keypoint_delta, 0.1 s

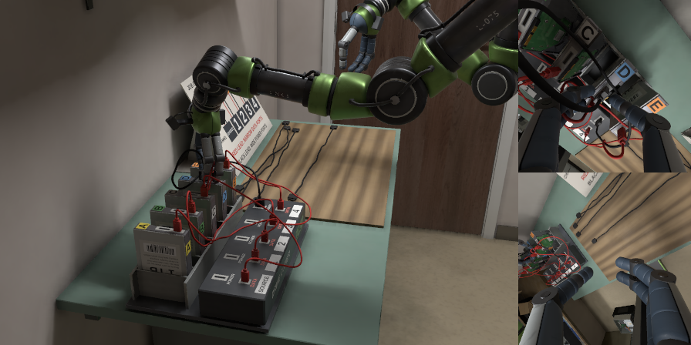R 223 366 1405, -33 92 -20, 70 38 60, 32, tips 0 -25 146, 12 24 147, -12 24 147. L -122 513 1100, -3 99 -13, -41 11 91, 26, tips 0 15 144, 12 -21 146, -12 -34 147. Base. Camera 690, -1 43 90, 100 2 0

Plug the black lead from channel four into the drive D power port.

R500500500t500500500i500500500m500500500 L501502500477505550523493448t500537500i500473501m500492500 B500500500
